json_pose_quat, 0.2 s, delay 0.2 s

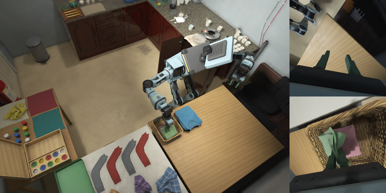R 516 -563 856, 28 2 -96, -96 -2 -28, 11. L 432 241 910, 13 -22 -97, 87 50 0, 50. Base. Camera 1038 -1097 2361, -49 27 -83, 45 89 3
{"right": {"position": [0.516, -0.563, 0.856], "rotation": [0.105, -0.708, 0.692, -0.093], "gripper": 0.011}, "left": {"position": [0.432, 0.241, 0.910], "rotation": [0.110, 0.496, 0.859, -0.062], "gripper": 0.050}, "base": [0.000, 0.000, 0.000]}

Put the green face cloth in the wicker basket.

{"right": {"position": [0.496, -0.564, 0.842], "rotation": [0.106, -0.708, 0.692, -0.094], "gripper": 0.006}}
